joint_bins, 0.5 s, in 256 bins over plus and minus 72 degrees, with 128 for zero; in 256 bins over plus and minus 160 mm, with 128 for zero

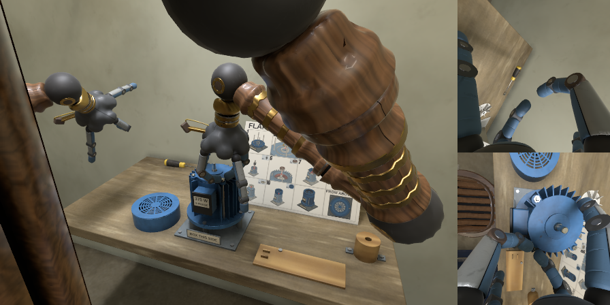R joints 45 44 -90 132 46 -108 113, 492 -35 194, 14 15 -98, 77 -63 2, 8, tips 0 -15 163, 117 0 177, 0 13 162, -116 0 177. L joints 97 60 -111 145 5 -81 -49, 581 410 289, 78 26 -57, -6 94 34, 24, tips 0 22 163, 144 0 160, 0 -22 163, -146 0 157. Torso joints 418. Base. Camera -138 -316 569, 85 35 -39, 37 -93 -2

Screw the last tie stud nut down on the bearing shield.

118 154 121 120 152 141 39 17 128 127 128 147 128 116 128 130 129 106 128 114 128 128 128 128 128 128 128 32 128 128 128 128 128 128 128 128 128 128 128 128 127 128 128 128
